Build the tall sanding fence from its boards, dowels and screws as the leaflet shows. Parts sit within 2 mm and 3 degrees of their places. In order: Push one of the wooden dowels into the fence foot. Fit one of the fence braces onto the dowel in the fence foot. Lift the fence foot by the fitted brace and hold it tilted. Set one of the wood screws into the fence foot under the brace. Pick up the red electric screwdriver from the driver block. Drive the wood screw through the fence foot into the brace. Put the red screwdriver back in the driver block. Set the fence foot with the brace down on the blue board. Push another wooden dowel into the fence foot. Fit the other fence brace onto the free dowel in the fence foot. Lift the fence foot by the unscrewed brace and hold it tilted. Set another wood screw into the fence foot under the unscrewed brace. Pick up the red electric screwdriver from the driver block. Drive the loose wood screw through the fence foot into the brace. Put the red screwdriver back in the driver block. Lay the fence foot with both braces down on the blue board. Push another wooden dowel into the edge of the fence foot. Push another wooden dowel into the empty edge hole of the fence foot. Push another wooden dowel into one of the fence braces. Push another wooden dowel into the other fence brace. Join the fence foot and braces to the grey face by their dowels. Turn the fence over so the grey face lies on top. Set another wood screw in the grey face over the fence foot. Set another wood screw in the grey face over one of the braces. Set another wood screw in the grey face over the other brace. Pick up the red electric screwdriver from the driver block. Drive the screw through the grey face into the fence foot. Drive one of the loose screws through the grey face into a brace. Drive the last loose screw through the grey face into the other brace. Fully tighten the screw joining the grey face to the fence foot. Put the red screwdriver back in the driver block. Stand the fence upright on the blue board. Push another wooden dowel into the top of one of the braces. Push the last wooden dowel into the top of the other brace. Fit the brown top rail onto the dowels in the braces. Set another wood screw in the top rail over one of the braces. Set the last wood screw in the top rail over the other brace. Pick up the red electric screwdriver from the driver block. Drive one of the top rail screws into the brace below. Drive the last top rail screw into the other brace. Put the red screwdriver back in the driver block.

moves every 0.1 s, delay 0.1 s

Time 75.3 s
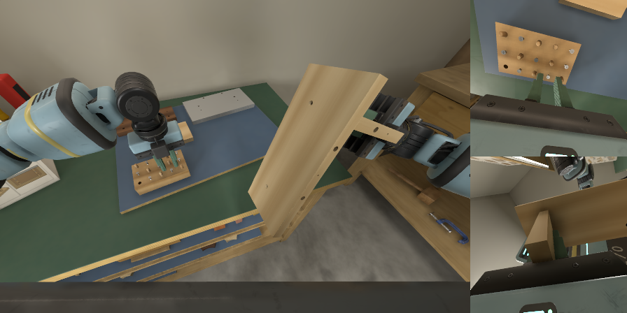C550 R541543308411459483467587462018e635558256 L452600324500600500589500546023e388556285 E500550

L500511498499500499500
L500510500
hold
L500502500
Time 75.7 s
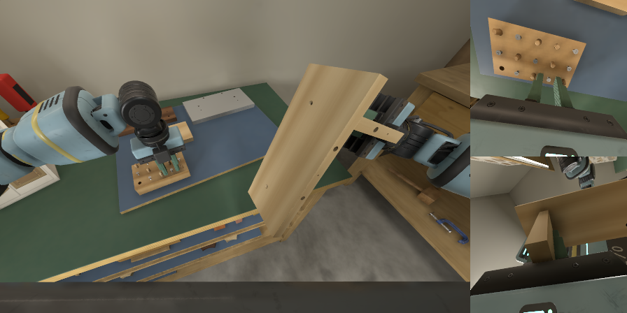C550 R541543308411459483467587462018e635558256 L453604324501600499589500546023e388558284 E500550

L500500500501500500497
hold
L500500500500499500497
L500500500500499500497
